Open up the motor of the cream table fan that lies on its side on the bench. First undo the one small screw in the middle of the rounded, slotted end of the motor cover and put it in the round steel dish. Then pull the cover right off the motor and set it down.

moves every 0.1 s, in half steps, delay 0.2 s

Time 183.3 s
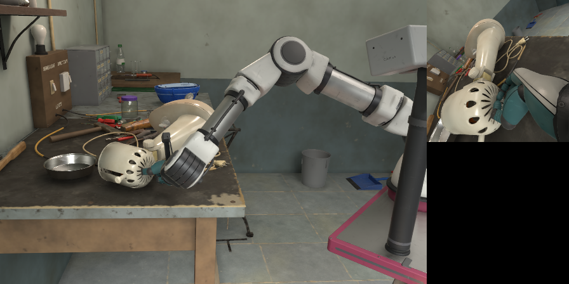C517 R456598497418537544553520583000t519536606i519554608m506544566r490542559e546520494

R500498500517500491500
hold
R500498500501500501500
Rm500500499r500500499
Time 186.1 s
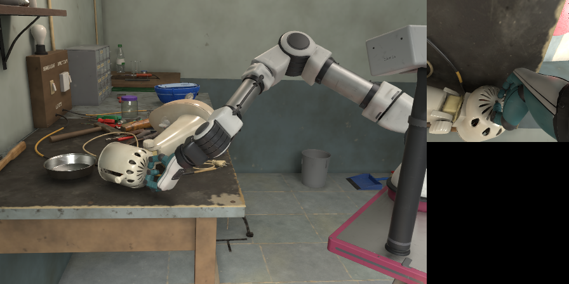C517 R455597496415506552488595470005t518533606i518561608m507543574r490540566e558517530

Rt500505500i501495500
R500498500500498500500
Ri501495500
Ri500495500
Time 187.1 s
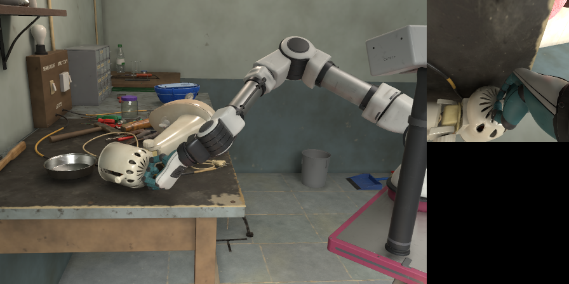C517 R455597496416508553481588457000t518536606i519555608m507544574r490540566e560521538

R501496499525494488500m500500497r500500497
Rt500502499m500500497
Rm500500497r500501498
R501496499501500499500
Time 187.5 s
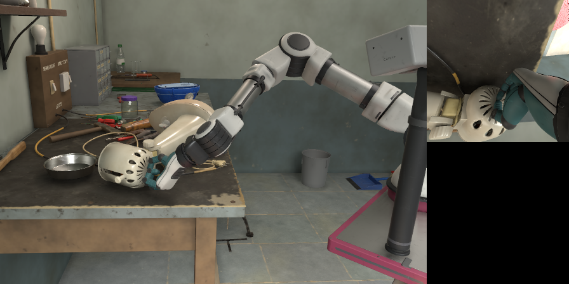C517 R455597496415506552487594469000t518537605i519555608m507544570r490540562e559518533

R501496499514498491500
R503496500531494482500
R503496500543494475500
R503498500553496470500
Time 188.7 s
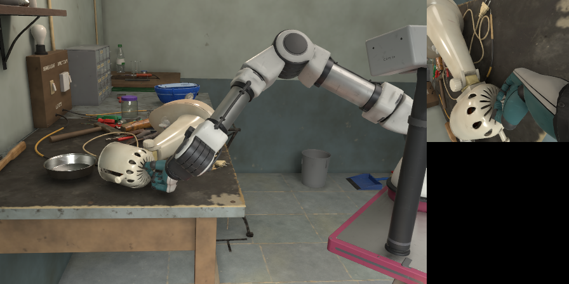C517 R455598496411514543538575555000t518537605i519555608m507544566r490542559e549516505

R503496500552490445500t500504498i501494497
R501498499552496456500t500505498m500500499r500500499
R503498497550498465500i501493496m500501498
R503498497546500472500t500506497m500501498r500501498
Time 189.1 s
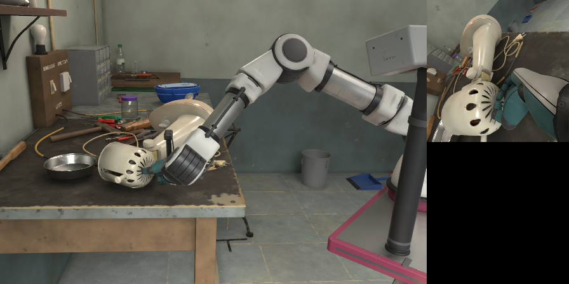C517 R456598496417535542552528581000t518537606i519554608m507544566r490542559e546519495

R501500499531500482500m500501498r500501498
hold
hold
Ri501494497
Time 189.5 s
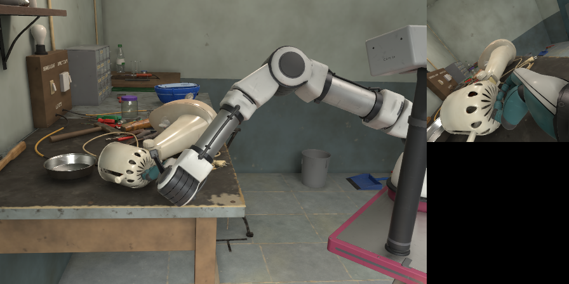C517 R456598497424537553554490584000t518537606i519554608m507545564r490543557e543525485

Rt500502499i500497499
Rt500499500i500501500
Rt500497500i500503500
R501498499t500495500i499505500
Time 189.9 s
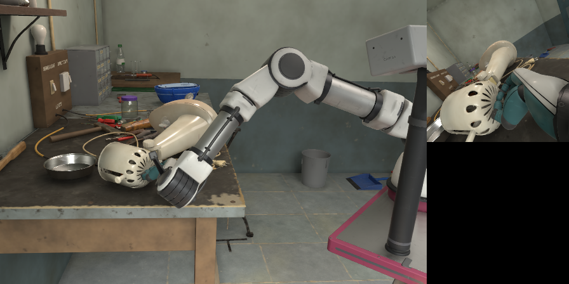C517 R456598497424537554554489584000t518537606i519554608m507545563r490543556e543525485

Rt500496500i499507499m500499504r500499504
Rm500498507r500499505
Ri500502500m500498508r500499505
R503496500499500501500m499500506r500499505
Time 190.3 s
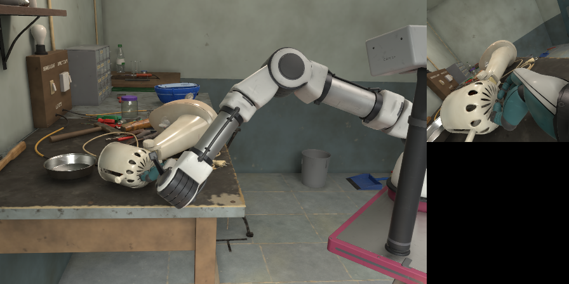C517 R456598496424537553554490584005t518532606i518561608m507545565r490542558e543525485

R504496498483500512500m499500504r500499505
R504496498463500525500m500500502r500499504
R506496500447502538500e519464562
R504496498439504550500m500500501
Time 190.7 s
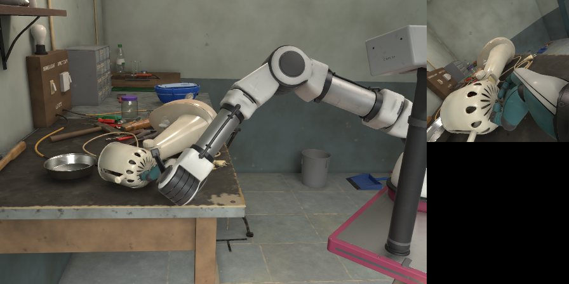C517 R457598496422537551554499584006t518532606i518562608m506543573r490541565e544524486

R501498499435510563500
R500496497434516573500
R500498497431522573500
R500496497424526569500e519490567
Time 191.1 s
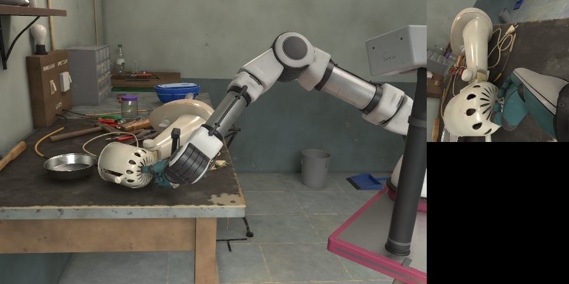C517 R456598496411520541544562565005t518532606i518562608m506543574r490540566e548516501

R500494497418524563500e526492580
R500494500420516556500e532492588
R500492500421510549500e537496592
R501494501424506546500e538508596
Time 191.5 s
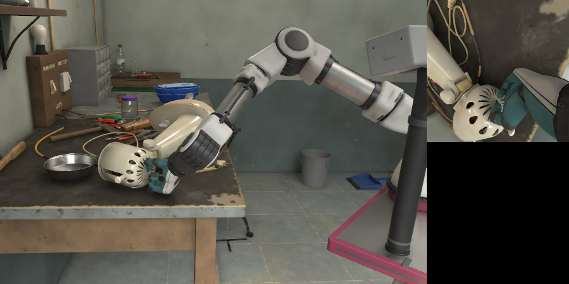C517 R456597495413506549517597519005t518532606i518562608m506543574r490540566e552514512

R501496501433508539500e532522588
R499496501441510530500
R499496501462506520500
R499496501t500503501i500496500
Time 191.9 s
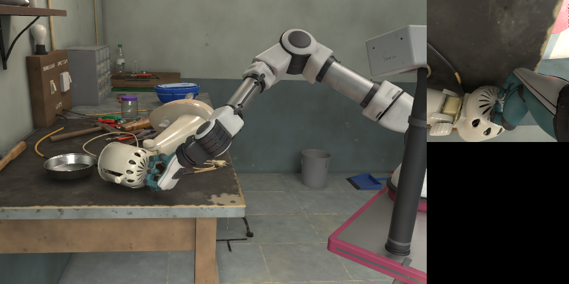C517 R456596496415507553487593467005t518532606i518562608m506543574r490540566e558516530

Rt500504501i501495500
R500498500500500500500t500504500i501494499
Rt500503500i501494500
Ri500495500
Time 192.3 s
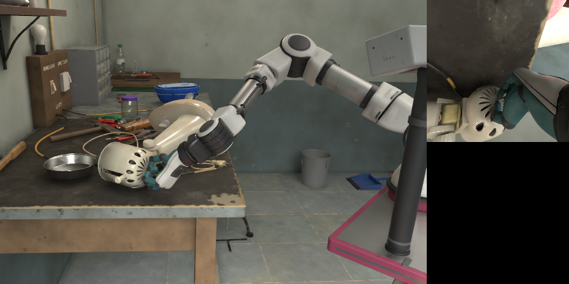C517 R455596496416508554481588457000t518536607i519557608m506543574r490540566e560519537

R500496500i499500500
Rt500502500
Rt500504500i500501499
Rt500504500
R501498499515496492500t499500499i500499499
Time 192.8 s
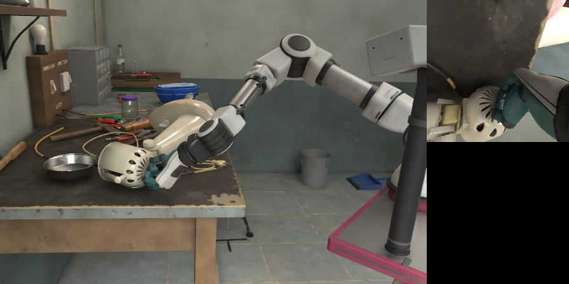C517 R455596496416508554481588457000t518539607i519556608m506543574r490540566e560519537

R501500499535492483500t500502498i501496498m500500499r500500499
R501500496550490473500i501495498m500500497r500500497
R501498499557492469500t501503498
R501498499563494463500m500500497r500500497
R503498500568494460500m500500497r500500497e466502419
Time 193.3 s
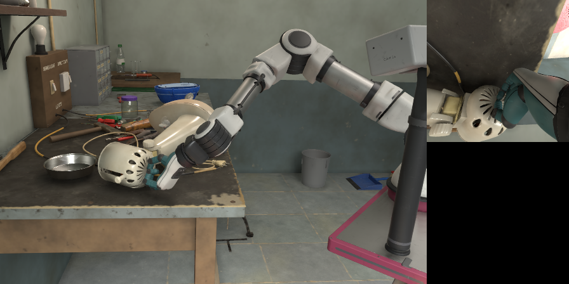C517 R455597496414505550495598481000t518539606i519556608m506543572r490540564e557513524

R503498500571490454500m500500497e467512425
R504498501572484450500e471514429
R504498501570480443500m500501498r500501499e477512437
R504496501566478439500e481512447
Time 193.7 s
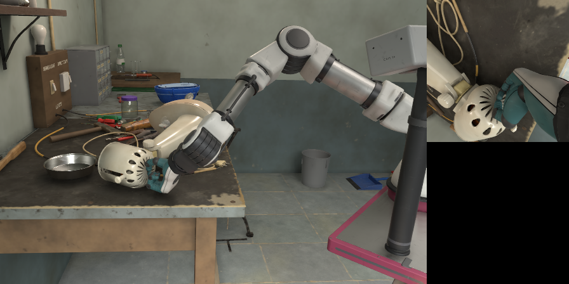C517 R455597496412506548520595524000t518539606i519556608m506543569r490541561e552514512

R504496501563478433500
R503496500557480433500
R503496500556488437500t501506497i501495497m500500499r500501498
R504498498554494452500
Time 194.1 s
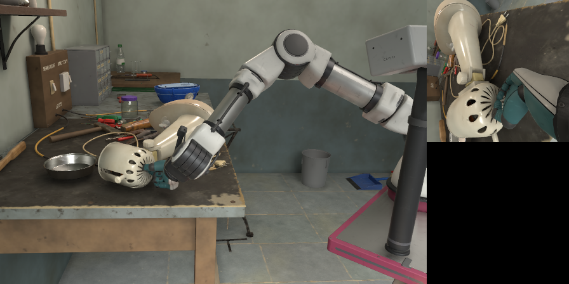C517 R456598496412527540548549572000t518538607i519555608m506544567r490541560e548517497

R504498498553498462500
R503498500549500469500t499505498i500497498m500500499
R503498500533500482500
R503498500514500494500
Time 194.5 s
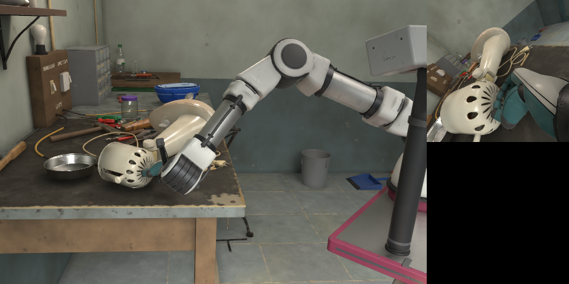C517 R456598496421538548554506584000t519538607i519555608m506544566r490542558e545521489

Rm500500501r500499501
hold
Rt499504498
Rt499502499i500499499
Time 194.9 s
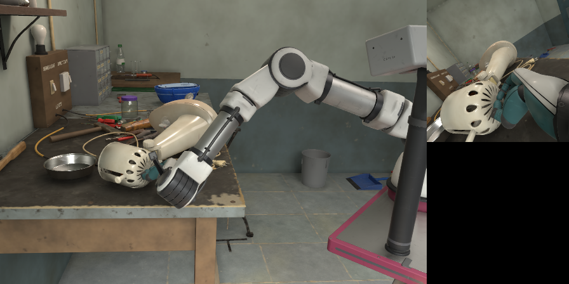C517 R456598497424537554554489584000t519538607i519555608m506544566r490542558e543525484

Rt500499500i500501500m500500499r500501499
Rt500497500i500503500
Rt500495501i499505500
Rt499494500i499505500m500500502r500499503
Rt499496500m500499505r500499505
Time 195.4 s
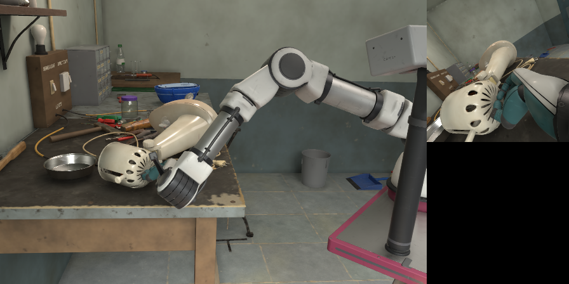C517 R456598497424537554554489584000t519536607i519557608m506544566r490542558e543525484

Rm500500506r500499505
R501496499499500501500t499500500m500500505r500499504
R503496497482500510500m500500503r500499503
R506496497461500524500m500500502
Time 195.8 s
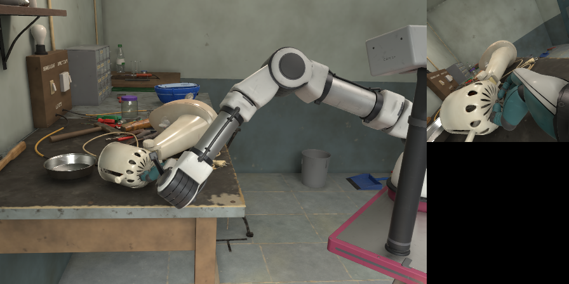C517 R456598497424537554554489584006t518532607i518561608m506544571r490541563e543525484

R504496498446502540500m500500502e520462560
R503496497439504550500e522464567
R501498499437510561500e522470564
R500496497436516571500e519478556
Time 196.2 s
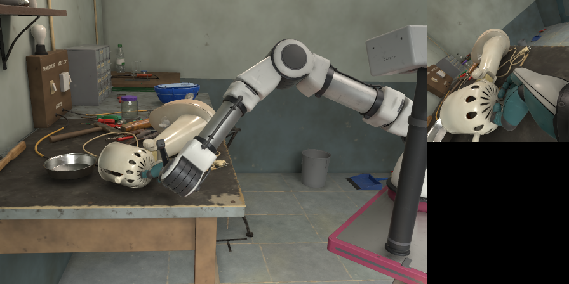C517 R457598496418536545554518582006t517532607i518562608m506543573r490540565e546520491

R500496497430524574500e519484556
R500494497426526570500e522486562
R500494500421522563500e525486573
R500496500417516556500e532488585
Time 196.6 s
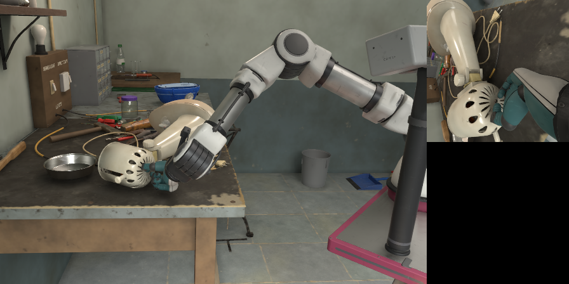C517 R456598495411514543538576553006t517532607i518562608m506543574r490540566e549515503

R501494501419512551500e537494592
R503494500425508545500e535506594
R500494500432506537500e531520590
R499496501440508532500
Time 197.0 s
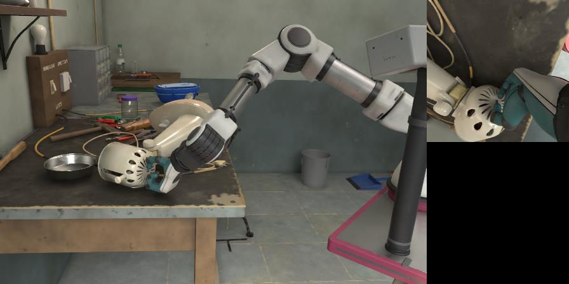C517 R456597495414505551500600490006t517532607i518562608m506543574r490540566e557513524

R497496503462506520500
Rt500504500i500496500
R499496499t500505500i500495500
Ri500495500
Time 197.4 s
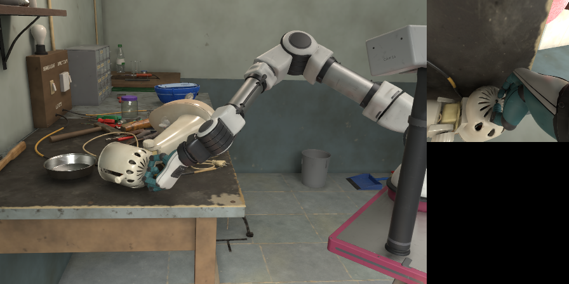C517 R455596496416508553482588457006t517532607i518562608m506543574r490540566e560517535

Ri501495500
Rt500501500i501495500
R501498501t500501500i500500499
R501496501t500502499
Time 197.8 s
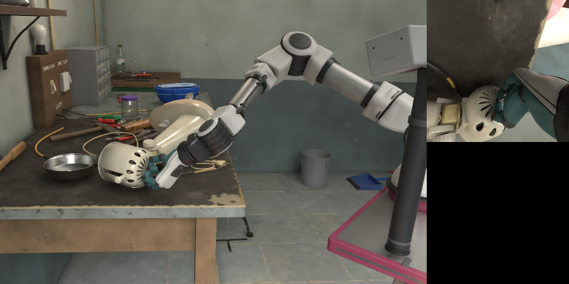C517 R455596496416508553481588456000t517537607i519556609m506543574r490540566e560517535

Rt500504499i500501499
Rt500504500
Rt500499500
Rt500501499i500497499m500500499
Rt501502498i501496498m500500497r500500498
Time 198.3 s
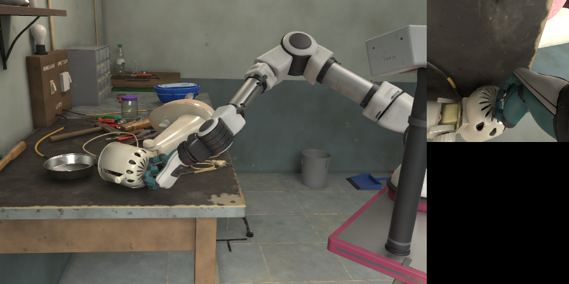C517 R455596496416508553481588457000t517539607i519557608m506544574r490540566e560517536

Rr500500497
R501498499515498492500t501503498m500500497
R501500499535492483500m500500497r500500497
R501500499552490474500m500500497
R501500499557492469500m500500497r500501498
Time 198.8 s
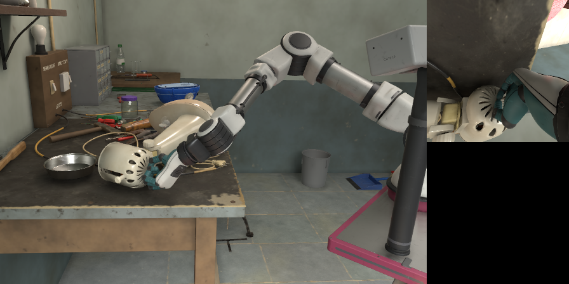C517 R455596496415507552485592463000t518539606i519556608m506544571r490540563e559515531

R503498500561494464500
R503498500567494458500e468504420
R503498500572490453500e467512425
R504498501571484451500e473516433
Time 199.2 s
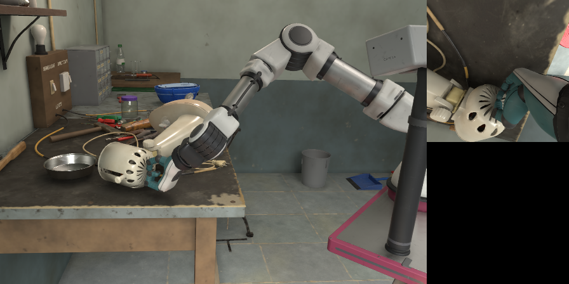C517 R455597496413505549505600498000t517539606i519556608m507544568r490541560e555512519

R504498501572478444500
R504496501567476437500
R504496501560478436500
R504496501557482433500
